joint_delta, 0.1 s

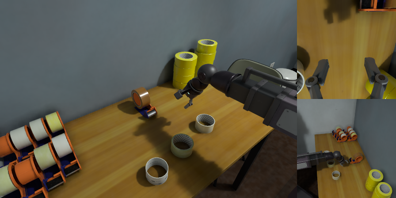R joints -49 45 45 5 -62 88, 469 510 115, 25 40 -88, 58 67 47, 53. Torso joints 537. Camera -179 539 609, 78 15 -60, 18 -98 -2

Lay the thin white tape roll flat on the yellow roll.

R520492492520488626500
